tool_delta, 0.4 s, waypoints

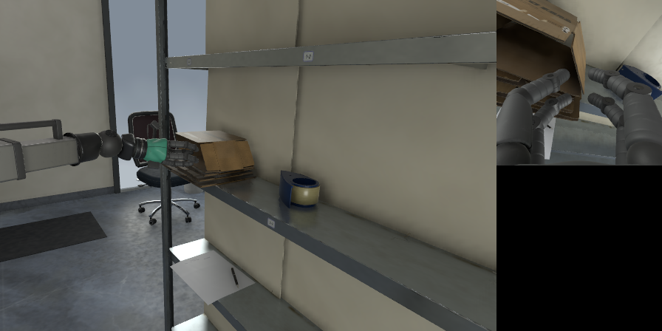R -167 235 992, 84 22 50, 55 -42 -72, 22, tips 18 -19 147, 18 19 146, -18 19 146, -18 -18 146. Camera 1242, 1 25 97, 100 -4 0

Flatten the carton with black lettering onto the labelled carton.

R499500499500500500499t500500500i500500500m500500500
